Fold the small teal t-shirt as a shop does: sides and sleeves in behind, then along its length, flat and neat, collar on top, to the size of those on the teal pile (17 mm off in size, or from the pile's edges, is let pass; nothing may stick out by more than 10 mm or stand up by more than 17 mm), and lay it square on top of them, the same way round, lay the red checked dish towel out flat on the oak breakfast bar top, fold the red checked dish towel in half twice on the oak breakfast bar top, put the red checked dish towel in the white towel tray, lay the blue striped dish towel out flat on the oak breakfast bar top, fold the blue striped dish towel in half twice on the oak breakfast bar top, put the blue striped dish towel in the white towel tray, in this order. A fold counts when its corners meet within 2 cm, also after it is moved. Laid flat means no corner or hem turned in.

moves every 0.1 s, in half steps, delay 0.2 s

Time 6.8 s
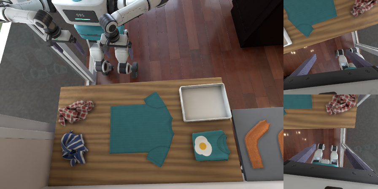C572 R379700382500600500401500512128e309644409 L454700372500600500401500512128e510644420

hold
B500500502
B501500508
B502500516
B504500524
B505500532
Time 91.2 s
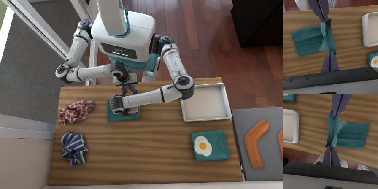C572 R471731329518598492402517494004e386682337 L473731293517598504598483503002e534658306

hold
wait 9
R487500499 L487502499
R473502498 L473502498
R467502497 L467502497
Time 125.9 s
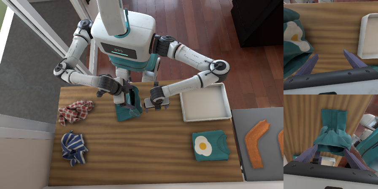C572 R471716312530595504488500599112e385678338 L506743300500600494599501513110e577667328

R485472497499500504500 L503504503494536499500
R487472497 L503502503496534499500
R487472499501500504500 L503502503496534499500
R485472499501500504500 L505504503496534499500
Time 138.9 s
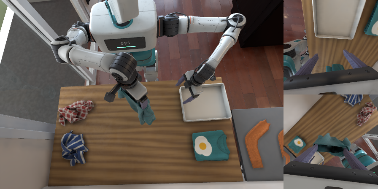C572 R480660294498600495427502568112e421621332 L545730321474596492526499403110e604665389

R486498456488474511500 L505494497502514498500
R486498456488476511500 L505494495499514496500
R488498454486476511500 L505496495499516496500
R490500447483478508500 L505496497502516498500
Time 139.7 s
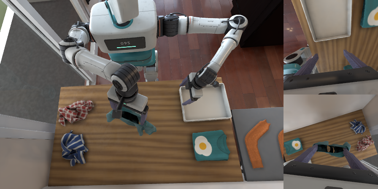C572 R476660271490595471407502537112e425623332 L547728319477597498503499400110e603661384

R497502439480482502500 L505494495499514496500
R497504439480482502500 L505494497502514498500
R497504439480482504500 L503494497502516498500
R497502439479482505500 L505496495499516496500
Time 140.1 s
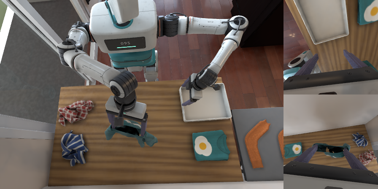C572 R475661259492591458403503525112e424624330 L548727318479598500492499400110e602660382

R497500439478482503500 L507496494499514496500
R497502439480480502500 L505494495502514498500
R497504439482480504500 L503494495502516498500
R497502439480482504500 L505496497500516498500
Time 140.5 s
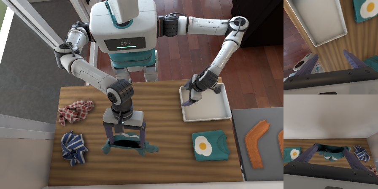C572 R474662246497583444401503510112e420626328 L549726317481598503481499402110e601658379

R498502443480484504500 L505496497500514498500
R498500466488490503500 L502498498500508498500
R500500490496496499500
hold
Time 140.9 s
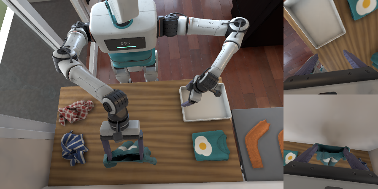C572 R473662233502575434400500497112e416629325 L550725316483598505470500405110e601657377

R500498502
hold
hold
hold
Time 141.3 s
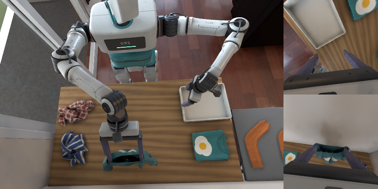C572 R473662233503574433400500496112e415629325 L550725316483598505469500405110e600657376

hold
R500500500
hold
hold
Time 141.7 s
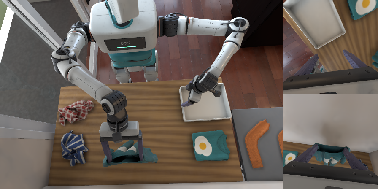C572 R473662233503574433400500496112e415629325 L550725316483598505469500405110e600657376

hold
R500538500
R500576502
R497580515504500501500
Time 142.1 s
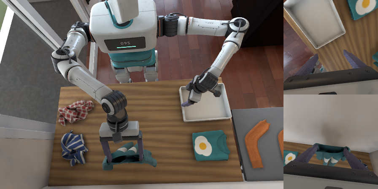C572 R473665233503574433400500496112e414630324 L550725316483598505469500405110e600657376

R497566531510500500500
R499560541512500499500
R499560539511500502500
R498560537511500502500
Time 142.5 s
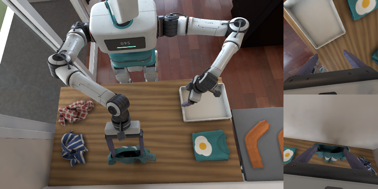C572 R473681239503578437400501496112e408634322 L550725316483598505469500405110e600657376

R496560538513500501500
R499560539513500501500
R499560539512500499500
R499562539512500499500
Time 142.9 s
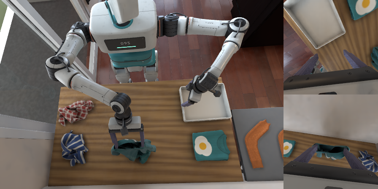C572 R473693246502582443400500496112e406636321 L550725316483598505469500405110e600657376

R498560537513500501500
R498560537511500502500
R499560539511500502500
R497560540512500499500
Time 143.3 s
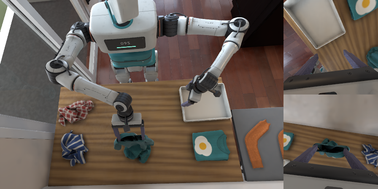C572 R472709256502587451400500496112e403641319 L550725316483598505469500405110e600657376

R497560540512500499500
R498558548513500501500
R498556556513500501500
R497556560513500501500
